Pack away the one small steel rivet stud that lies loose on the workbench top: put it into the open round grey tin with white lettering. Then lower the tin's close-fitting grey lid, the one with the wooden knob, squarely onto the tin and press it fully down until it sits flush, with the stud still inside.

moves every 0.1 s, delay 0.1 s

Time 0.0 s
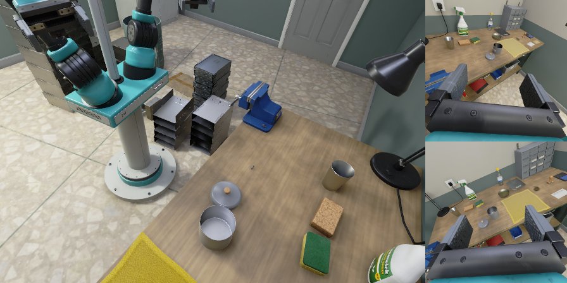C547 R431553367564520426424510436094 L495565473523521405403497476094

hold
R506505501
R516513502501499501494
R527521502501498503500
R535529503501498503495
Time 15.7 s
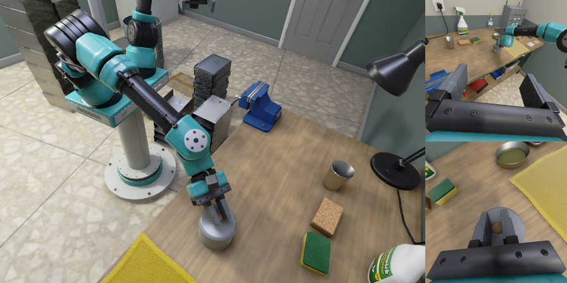C547 R519637311544553427414500449020 L495565473523521405403497476094

R500501500
hold
hold
R499498501500500500511
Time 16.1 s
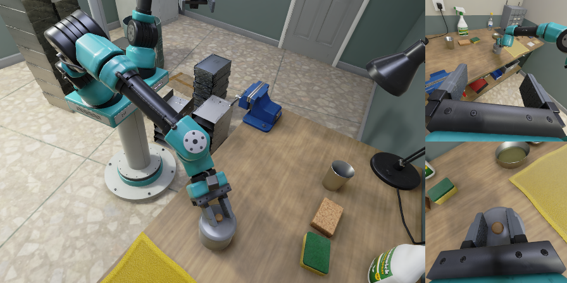C547 R519637311543554428414500449036 L495565473523521405403497476094

R497490505
R494480510500500500522
R489471516
R486465522500500500530
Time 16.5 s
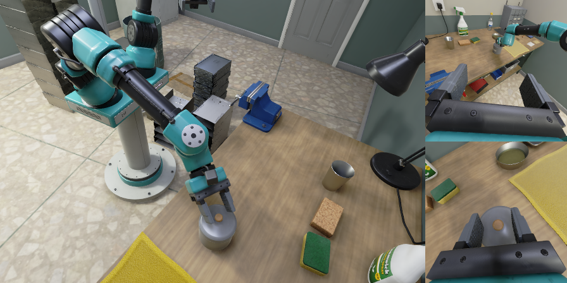C547 R518633313543553428414500449056 L495565473523521405403497476094

R484465526
R483470527500500500520
R486477522
R491486515
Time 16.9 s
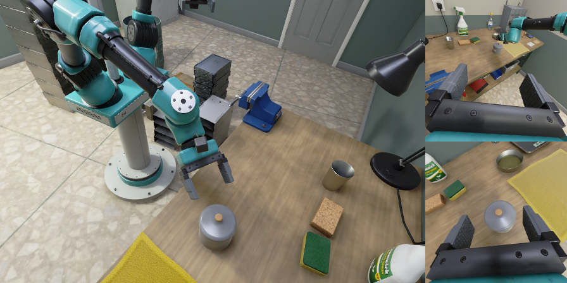C547 R511618324544553427414500449092 L495565473523521405403497476094

R496493507
R499498502
hold
R500500500
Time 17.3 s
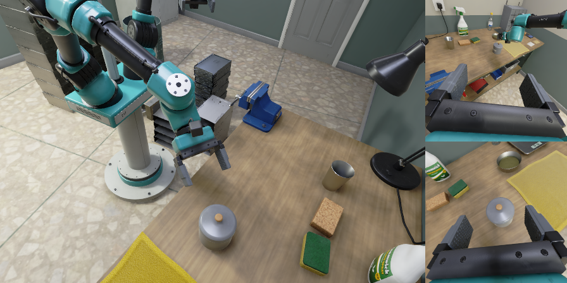C547 R509615328544553427414500449094 L495565473523521405403497476094

hold
hold
hold
hold
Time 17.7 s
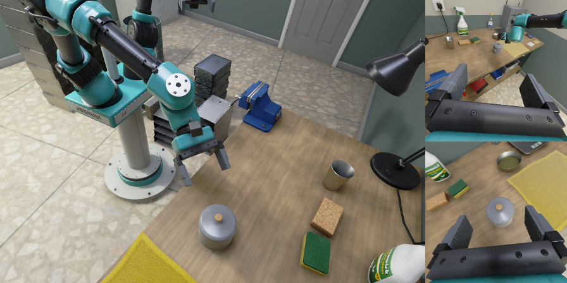C547 R509615328544553427414500449094 L495565473523521405403497476094

hold
hold
hold
hold
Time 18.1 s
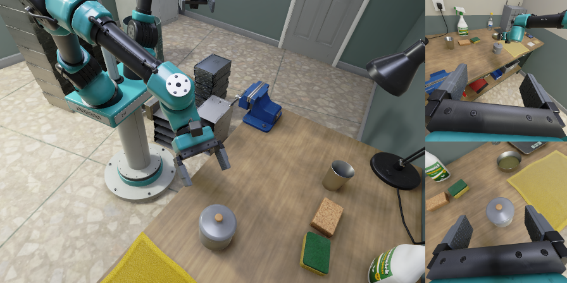C547 R509615328544553427414500449094 L495565473523521405403497476094

done
